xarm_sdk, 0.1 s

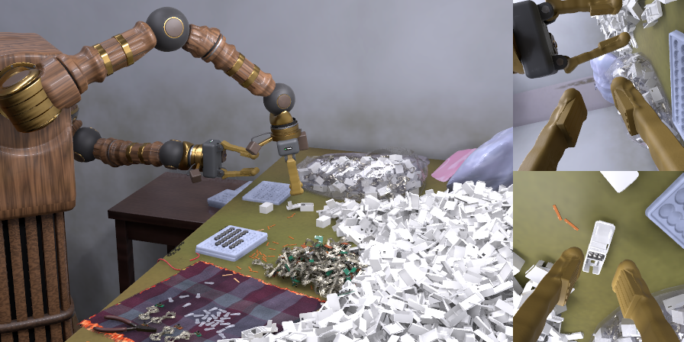R 616 -260 60, 16 -8 -98, 41 91 -1, 28. L 556 -146 90, 71 -71 0, 0 0 -100, 24. Camera -220 -1936 714, 38 87 -31, 91 -41 -1
right.set_servo_cartesian([616.5, -260.1, 59.6, -179.7, 10.3, 156.0])
right.set_gripper_position(236)
left.set_servo_cartesian([556.3, -145.7, 90.4, -90.1, -0.2, -135.1])
left.set_gripper_position(203)

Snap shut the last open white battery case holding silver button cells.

right.set_servo_cartesian([625.7, -265.3, 39.5, -179.6, 10.2, 155.7])
left.set_servo_cartesian([556.4, -145.9, 90.3, -90.1, -0.2, -135.1])
